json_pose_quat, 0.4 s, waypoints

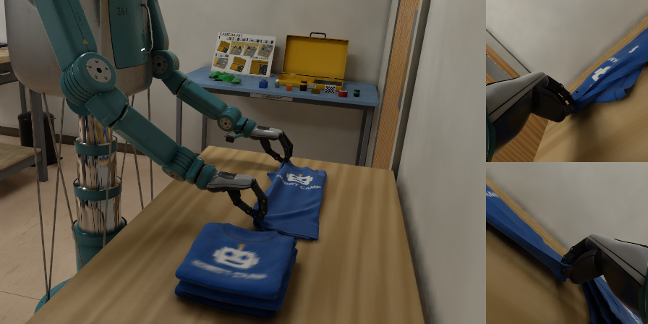R 554 -222 35, 54 0 -84, 84 1 54, 0, tips 13 45 122, 23 54 124, 5 58 125. L 552 205 35, 53 0 -85, -85 -1 -53, 0, tips 17 -43 122, 23 -58 125, 4 -57 124. Base. Camera 734 -1232 535, -20 92 -34, 97 24 7
{"right": {"position": [0.554, -0.222, 0.035], "rotation": [0.199, 0.675, 0.683, 0.197], "gripper": 0.000, "thumb": [0.013, 0.045, 0.122], "index": [0.023, 0.054, 0.124], "middle": [0.005, 0.058, 0.125]}, "left": {"position": [0.552, 0.205, 0.035], "rotation": [0.193, -0.682, 0.677, -0.198], "gripper": 0.000, "thumb": [0.017, -0.043, 0.122], "index": [0.023, -0.058, 0.125], "middle": [0.004, -0.057, 0.124]}, "base": [0.000, 0.000, 0.000]}

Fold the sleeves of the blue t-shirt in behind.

{"right": {"position": [0.539, -0.222, 0.029], "rotation": [0.199, 0.674, 0.683, 0.197], "thumb": [0.020, 0.075, 0.104], "index": [0.020, 0.034, 0.114], "middle": [0.005, 0.044, 0.118]}, "left": {"position": [0.536, 0.205, 0.029], "thumb": [0.020, -0.074, 0.104], "index": [0.019, -0.035, 0.113], "middle": [0.005, -0.045, 0.118]}}
